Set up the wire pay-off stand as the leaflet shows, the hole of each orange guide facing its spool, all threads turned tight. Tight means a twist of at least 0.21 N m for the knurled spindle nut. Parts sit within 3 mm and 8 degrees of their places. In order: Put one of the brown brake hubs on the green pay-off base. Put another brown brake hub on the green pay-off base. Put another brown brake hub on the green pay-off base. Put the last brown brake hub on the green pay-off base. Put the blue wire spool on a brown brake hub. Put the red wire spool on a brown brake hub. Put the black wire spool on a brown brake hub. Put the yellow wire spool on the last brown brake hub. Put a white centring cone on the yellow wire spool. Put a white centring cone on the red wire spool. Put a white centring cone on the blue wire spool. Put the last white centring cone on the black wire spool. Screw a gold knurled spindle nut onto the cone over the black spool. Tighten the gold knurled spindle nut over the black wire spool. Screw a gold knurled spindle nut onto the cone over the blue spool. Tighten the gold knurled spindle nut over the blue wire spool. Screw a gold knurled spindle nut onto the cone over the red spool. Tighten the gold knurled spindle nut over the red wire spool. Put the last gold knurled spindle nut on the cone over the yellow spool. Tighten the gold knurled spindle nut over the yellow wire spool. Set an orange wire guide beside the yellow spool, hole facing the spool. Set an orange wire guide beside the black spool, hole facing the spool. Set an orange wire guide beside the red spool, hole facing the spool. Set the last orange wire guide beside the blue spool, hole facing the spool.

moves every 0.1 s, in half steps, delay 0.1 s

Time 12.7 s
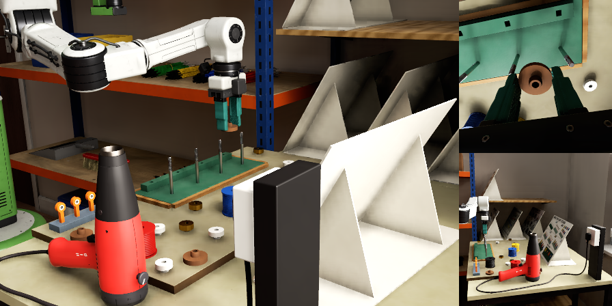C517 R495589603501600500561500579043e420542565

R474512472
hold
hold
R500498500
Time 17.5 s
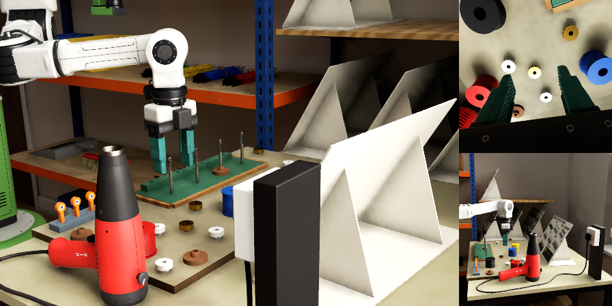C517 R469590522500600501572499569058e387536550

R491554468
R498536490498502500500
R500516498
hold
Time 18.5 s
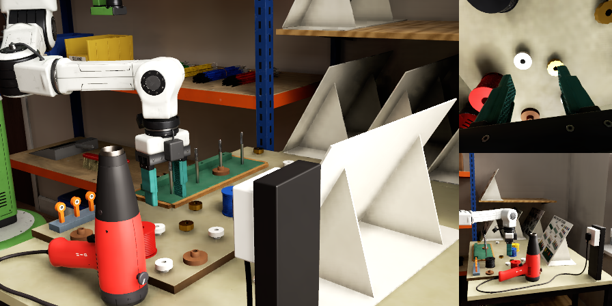C517 R466601513500600500574500567058e389542551

B519498500
B524498500
B529498500
B531498500
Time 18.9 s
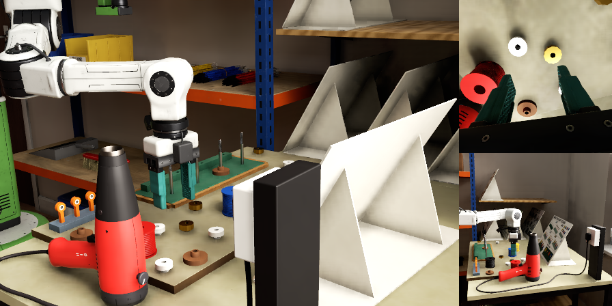C517 R472601508500600500574500567058e394542545

B531497500
B529497500
B525498500
B519499500
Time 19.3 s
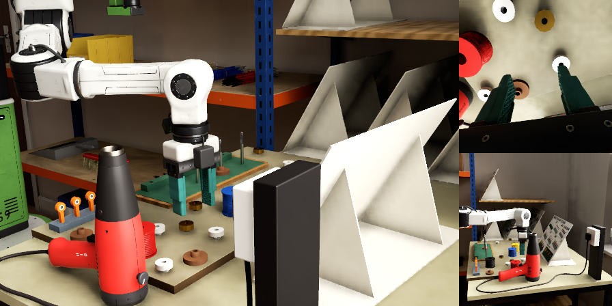C517 R482601499500600500574500567058e404542537

B511499500
hold
hold
hold
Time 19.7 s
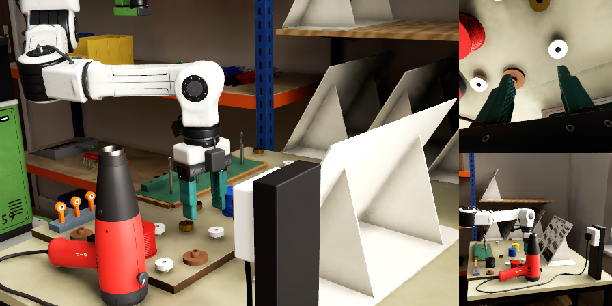C517 R486601495500600500574500567058e408542533

R500500500
hold
hold
R494498485
R491500468
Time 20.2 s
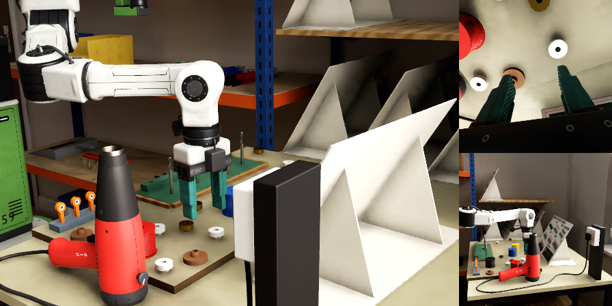C517 R486601495500600500574500567058e408542533

R485500449
R482504443
R483510451
R490516470
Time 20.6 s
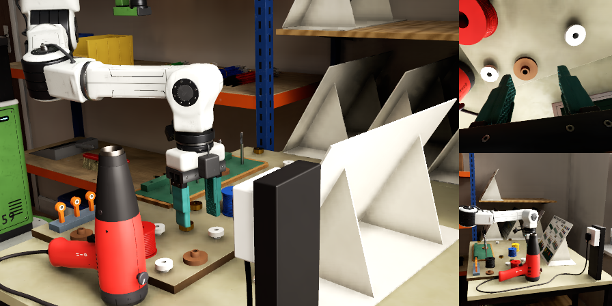C517 R483602486500600500574500567058e411541534

R496512485
hold
hold
hold
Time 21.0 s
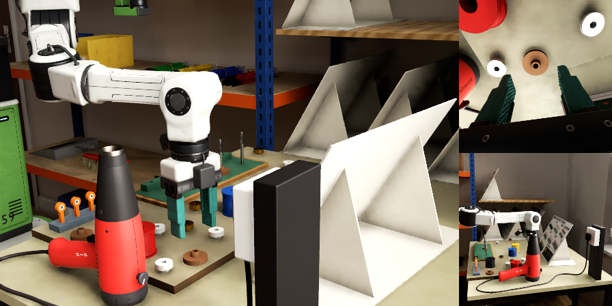C517 R482604482500600500574500567058e413541534

R498514502
R498530502
R500546502
R500552502e505520507
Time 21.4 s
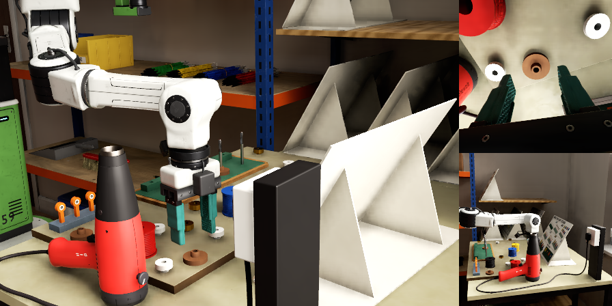C517 R481608482500600500574500567058e413543535

R500546502
R500534500
R500518500
hold
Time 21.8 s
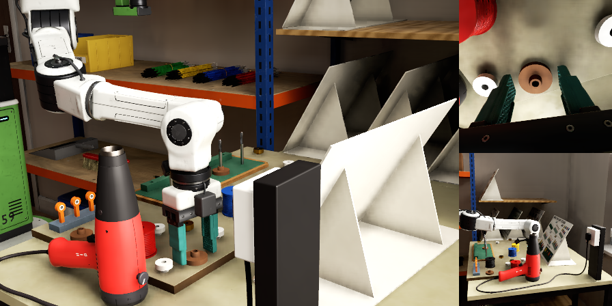C517 R481617483500600500574500567058e415547536

hold
hold
R500500500498500500460
R500500500500500500460
R500500500500500500460
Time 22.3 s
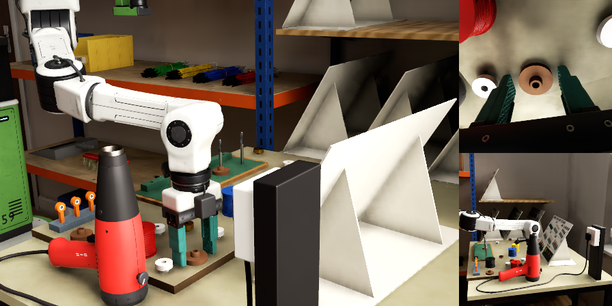C517 R481617482500600500574500567058e415548536

hold
R500498500500500500460
R500498500500500500460
R500498500500500500490
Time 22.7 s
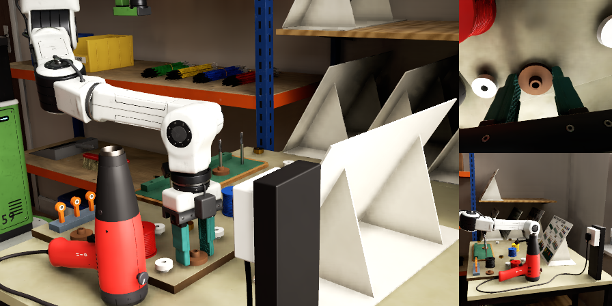C517 R481617482500600500574500567043e415548536

R500500500500500500490
R500496502500500500490
R500480502
R497460504
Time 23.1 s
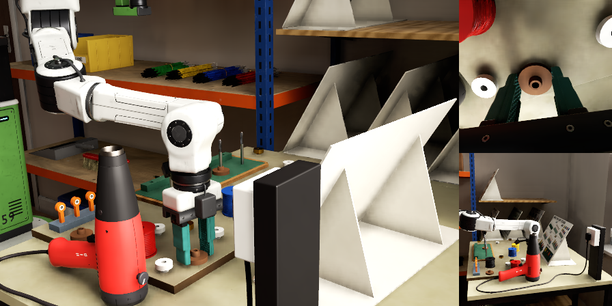C517 R481617483500600500574500567042e415548536

R496436516500498500500
R494420529500496500500e456464481
R487416549500496500500e442464479
R482426568502494500500e438474483
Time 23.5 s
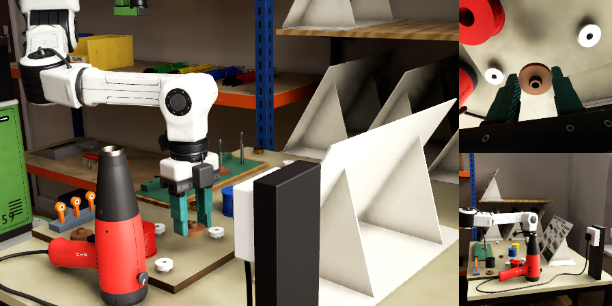C517 R481603487500600499573501568042e409543533

R479442584502494500500e439488487
R478456594502494500500e441492491
R475470599502494500500
R474480603502494500500
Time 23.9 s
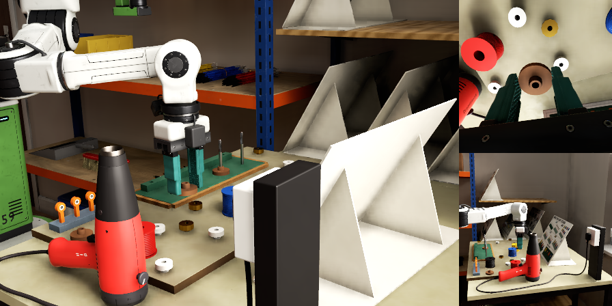C517 R476591504501600499570500571042e395539530

R474492605502494502500
R474498607502494502500e467512501
R474500607502494500500e471510502
R474500605502494500500e475512502
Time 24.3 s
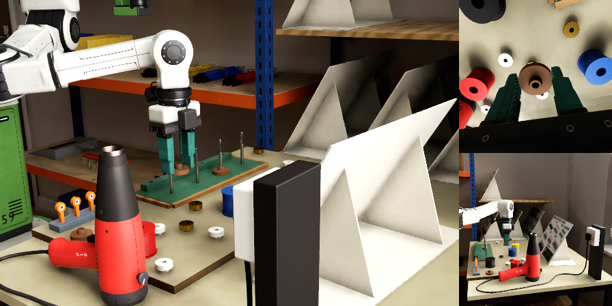C517 R471589526500600499567501574042e386541530

R476502606502494500500e482492499
R476504606502494500500e488474496
R475502601502494500500e494478497
R478504594502494500500
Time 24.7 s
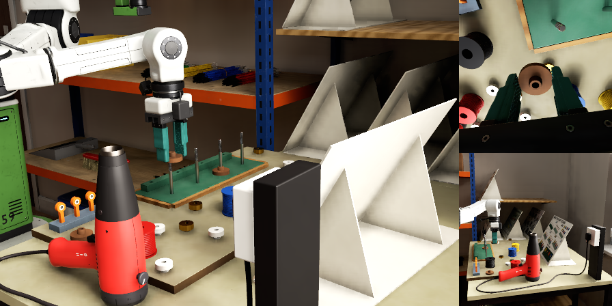C517 R466590548501600499564501577042e382539530

R483504572502496500500
R488506551502496502500
R494502525
R499500510
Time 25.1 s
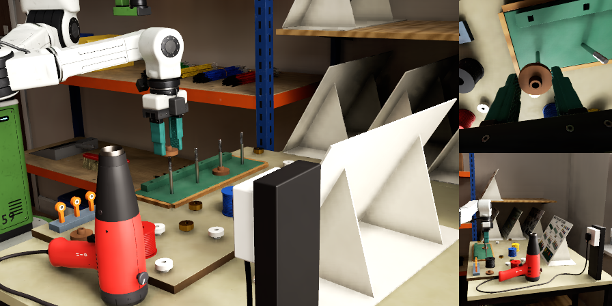C517 R463591561500600499561500579042e382540530

hold
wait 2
R502508500
R502516498
R502518500500500498500
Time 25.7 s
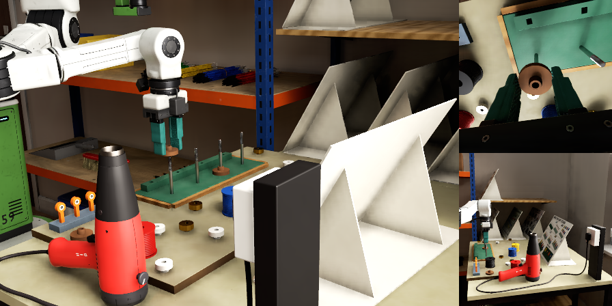C517 R463591562500600500561500579042e383540530

R500518500
R500530500
R500546500
R500560500
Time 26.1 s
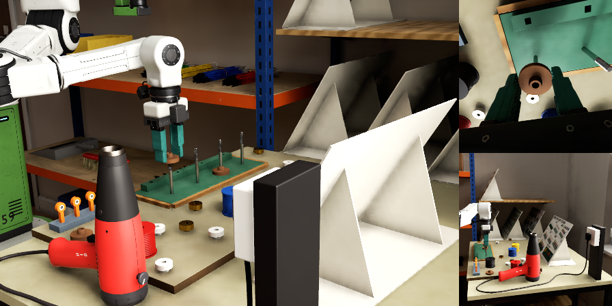C517 R463596562500600500561500579042e382544531

R500566500
R500562500e497530508
R500552500
R500536500
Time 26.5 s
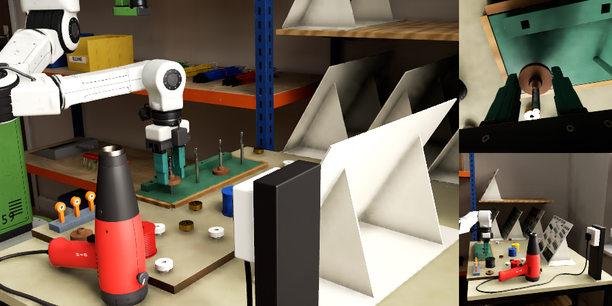C517 R463609562500600500561500579042e382551533

R500522500
R500510500
hold
hold
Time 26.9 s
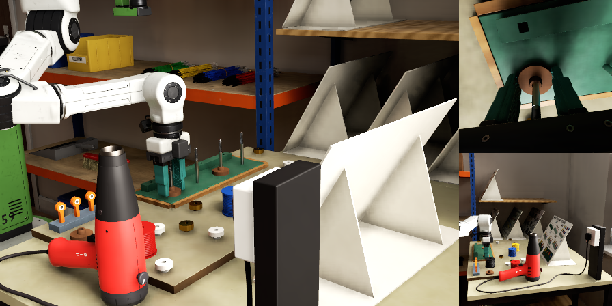C517 R463615562500600500561500579042e381554534

R500502500500500500516
hold
hold
hold
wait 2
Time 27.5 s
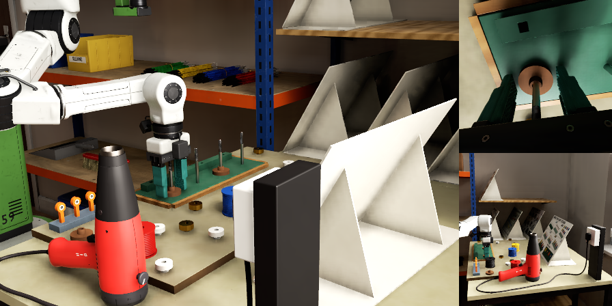C517 R463615562500600500561500579058e381554534

R500488502
R500470502
R498446500
R498424498
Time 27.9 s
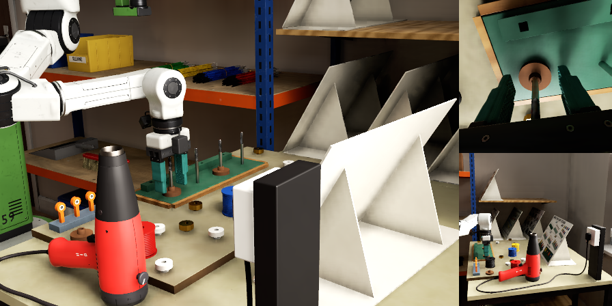C517 R463611562501600500561500579058e382553533

R493408491e498444488
R483404479e482432487
R468416459e460444494
R455436439e439460501
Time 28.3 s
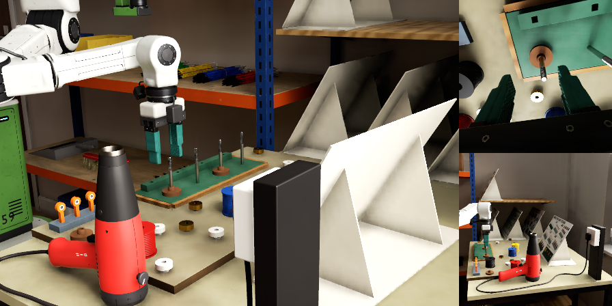C517 R461592558501600499561500579058e380542531

R445460425e428472507
R440482418
R438494416
R436500415
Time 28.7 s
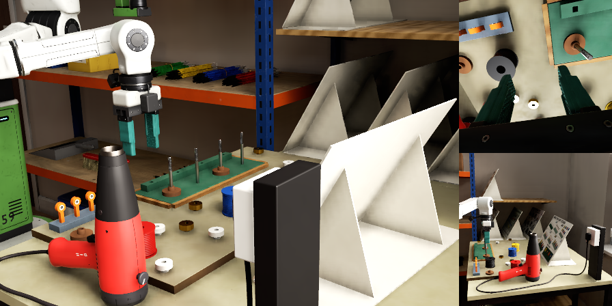C517 R449585543501600500561500579058e365536532

R436506415
R438512416e442500522
R440522416
R440532418
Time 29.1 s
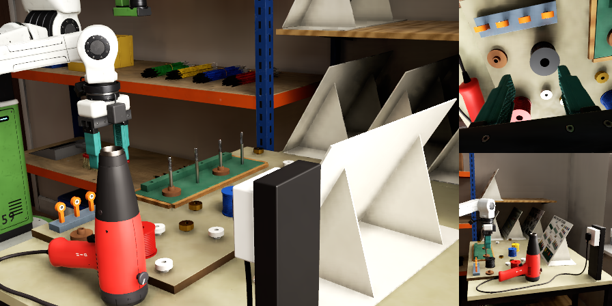C517 R435587525501600500561499579058e351537537

R448548429
R458562443
R471564463e490528511
R485554481e495522507
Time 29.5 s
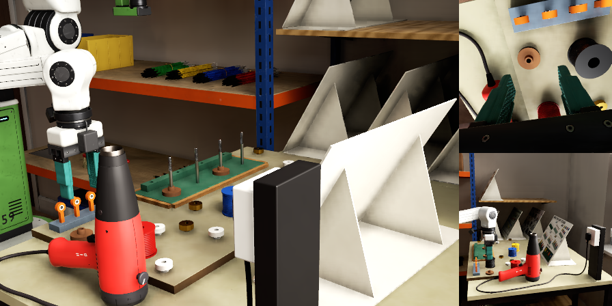C517 R425598511500600501561499579058e344542541

R497534493
R500516500
hold
hold
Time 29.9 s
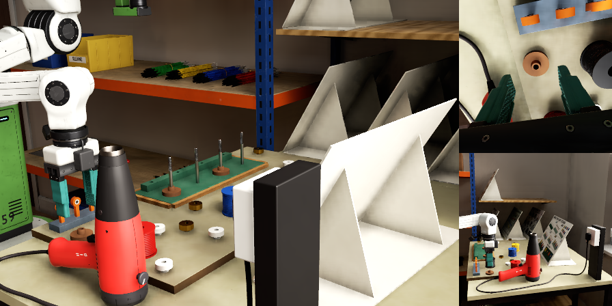C517 R424604510500600500561500579058e344546542

hold
hold
R502498500
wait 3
R502514500
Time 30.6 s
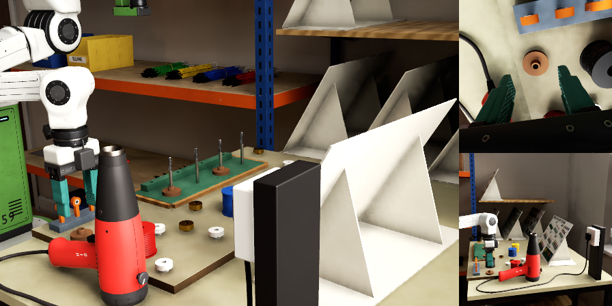C517 R424604510500600500561500579058e344546542

R502532500
R502546500
R500552500
R500546500
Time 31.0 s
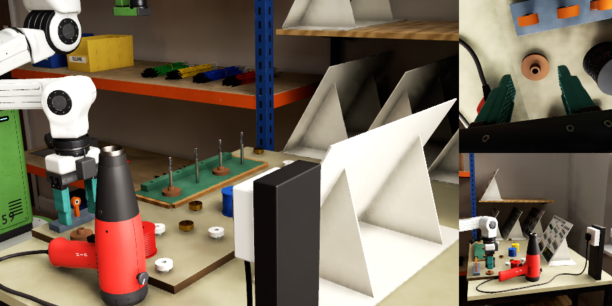C517 R424610510500600500561500579058e344549542

R500534502
R500518500
hold
hold
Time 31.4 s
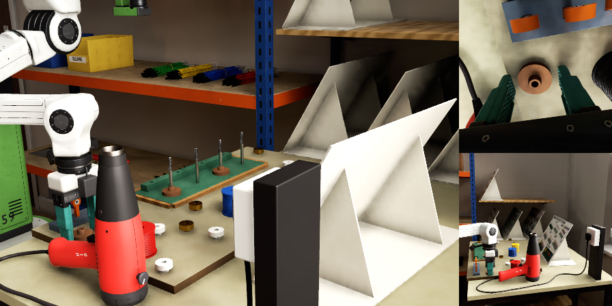C517 R424617510500600500561500579058e345554544

hold
R500500500500500500460
R500500500500500500460
R500500500500500500460
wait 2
R500498500500500500460
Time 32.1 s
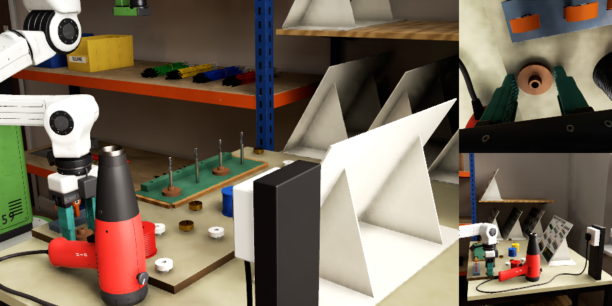C517 R424618510500600500561500579045e345554544

R500498500500500500490
R500498500500500500490
R500488502500500500490
R500468502e499476494
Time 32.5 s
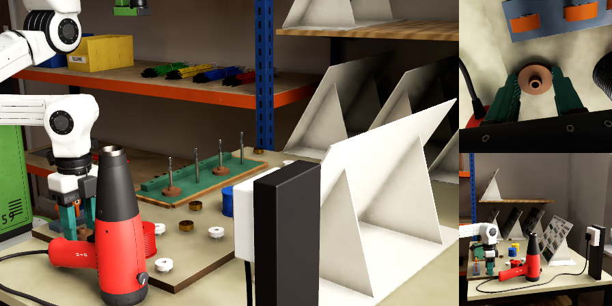C517 R424617510500600500561500579043e345554544

R505444509e500464490
R513420518e502456486
R527410536
R539414552
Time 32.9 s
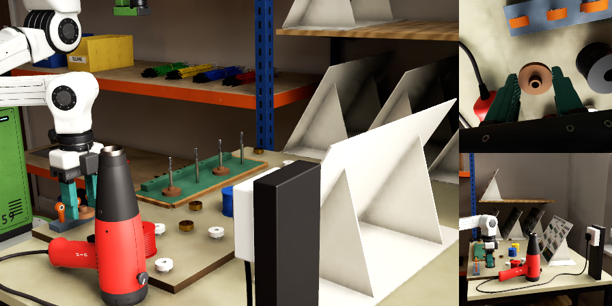C517 R426604512501600500561500579043e345547542

R550430568
R559448578e544474476
R562464584e554480476
R565478589e560490477
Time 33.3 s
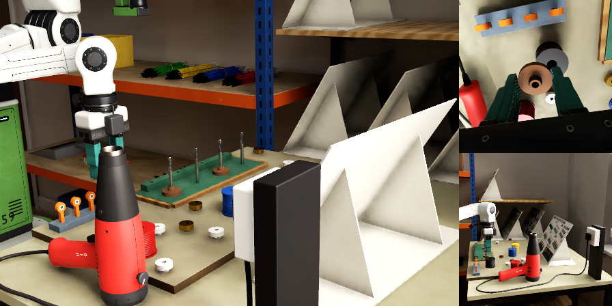C517 R438591527500600499561500579043e351541538

R567488591e568496478
R567494591
R567498591
R569500591
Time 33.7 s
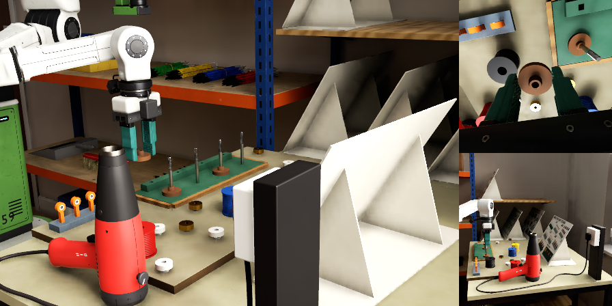C517 R452588546500600500561500579043e365539533

R569500591
R567502591e604500495
R565504589e601496499
R564504587
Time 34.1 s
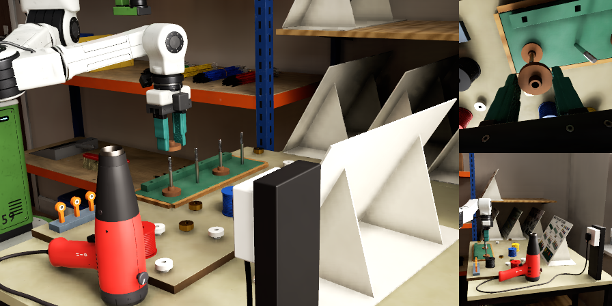C517 R466589565500600499561500579043e385540530

R554506573
R539510552
R522510530
hold
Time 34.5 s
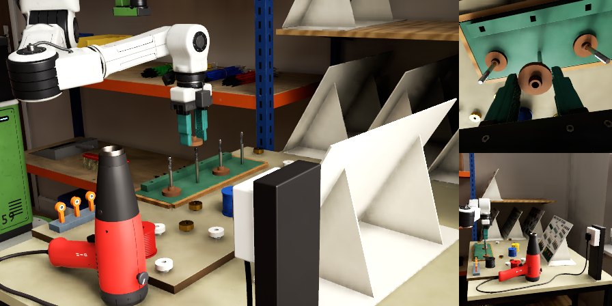C517 R476590579500600500561500579043e404541532

R502500502
hold
hold
R500506500
R500514500
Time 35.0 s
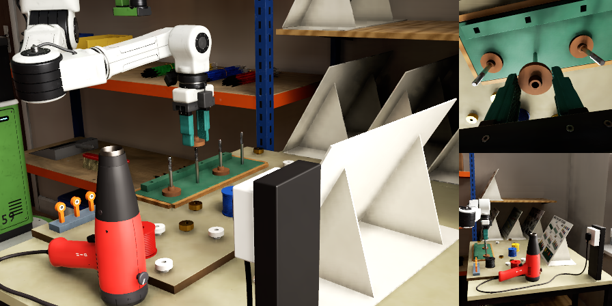C517 R477591579500600500561500579043e405542532

R500518500
R500520500
R500532500
R500546500
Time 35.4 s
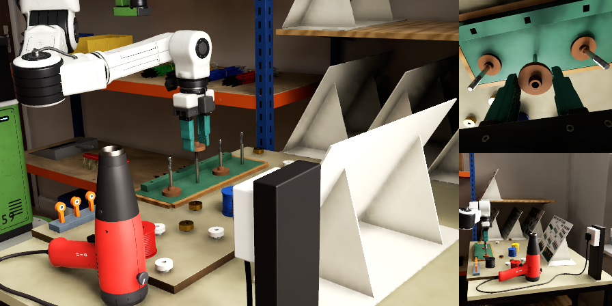C517 R477594579500600500561500579043e405544533

R500558500
R500564500e493532507
R500562500500500500500
R500554500
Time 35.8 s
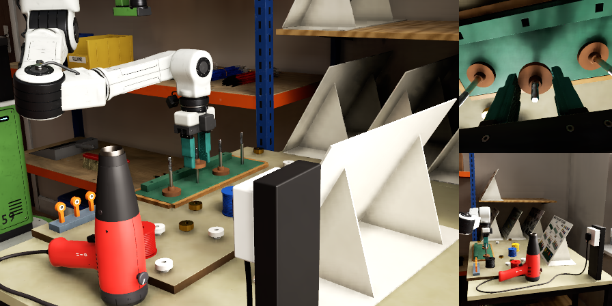C517 R477606579500600500561500579043e404551534

R500538500
R500522500
hold
hold
